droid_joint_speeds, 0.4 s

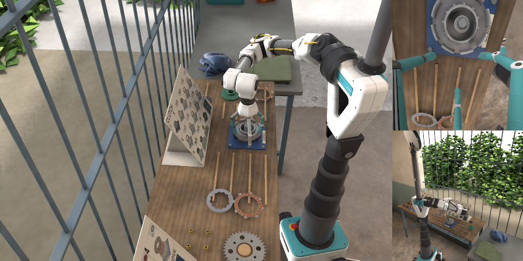R joints 41 62 -52 128 -109 99 97, 316 -215 92, -5 0 -100, -78 63 4, 104, tips 0 -58 200, 51 29 200, -50 29 200. Torso joints 460. Base. Camera 683 931 1257, -9 -72 -68, -98 17 -5

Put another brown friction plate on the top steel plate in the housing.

[0.12, -0.32, -0.13, -0.16, -0.01, 0.09, -0.49, 0.57, 0.000, 0.016, -0.001, -0.017, -0.010, -0.001, 0.017, -0.009, -0.001, 0.000, 0.000, 0.000, 0.000]
